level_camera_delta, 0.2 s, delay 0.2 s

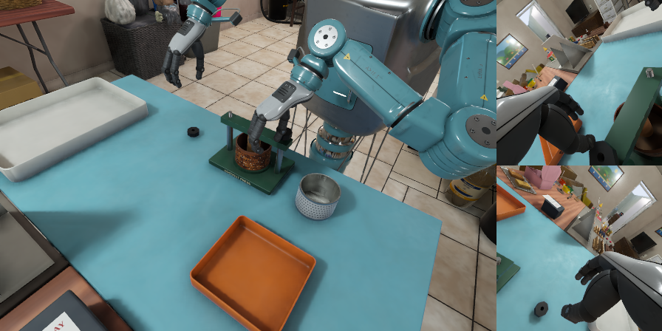R -141 328 671, 0 100 0, -71 0 -70, 52, tips 15 13 124, 21 80 126, 4 81 125. L 67 363 465, 0 100 0, 81 0 59, 43, tips 17 -21 124, 21 -78 126, 4 -78 125. Base. Camera 517, 4 69 72, 100 -6 0

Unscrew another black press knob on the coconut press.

R500500500t500500500i500501500m500500500 L541501508500501500506t497506500m500500500 B500500500
